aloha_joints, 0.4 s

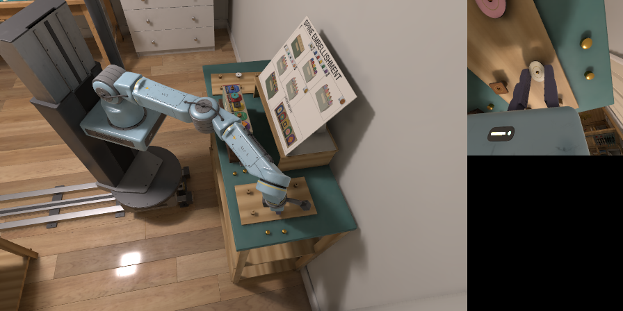R joints 4 84 -83 38 -58 -98 -24, 777 -243 832, 25 4 -97, 19 -98 1, 23. Torso joints 462. Base. Camera 699 -619 1670, -13 54 -83, 96 29 4
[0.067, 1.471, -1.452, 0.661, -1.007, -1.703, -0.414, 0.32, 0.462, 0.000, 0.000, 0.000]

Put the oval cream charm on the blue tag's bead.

[0.003, 1.416, -1.452, 0.777, -1.020, -1.744, -0.442, 0.21, 0.462, 0.000, 0.000, 0.000]
